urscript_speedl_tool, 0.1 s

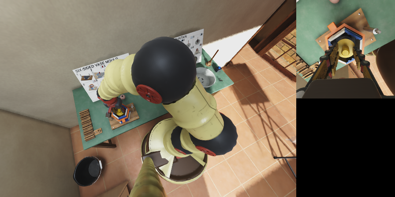R -202 759 253, 0 100 0, 99 0 -10, 40. Camera 903, 0 91 42, 100 0 0

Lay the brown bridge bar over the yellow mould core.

speedl(in_tool([0.011, -0.002, -0.129, -0.02, -0.01, 0.09]), a=5)
rq_move(147)
